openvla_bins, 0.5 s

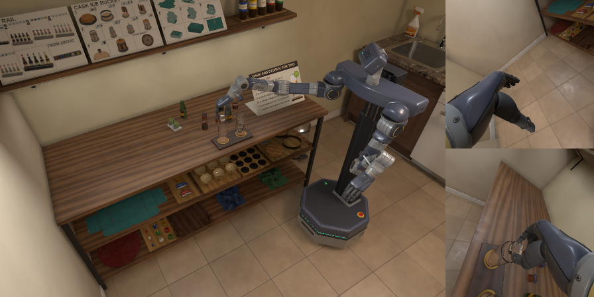R -2 -200 1885, -1 75 66, -99 10 -14, 16, tips 15 26 124, 16 68 125, 7 45 63, -10 43 56, -22 41 51. L 675 228 1610, 1 72 69, 89 -32 33, 96, tips 15 12 123, 21 -106 124, 4 -106 125, -13 -107 122, -28 -104 102. Base. Camera 1328, -3 -74 -67

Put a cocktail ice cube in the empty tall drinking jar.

129 138 138 128 128 128 2 127 121 129 127 134 129 128 128 128 128 128 128 128 128 128 128 128 128 128 128 128 255 128 128 128 128 128 128 128 128 128 128 128 128 128 128 128 128 128 128
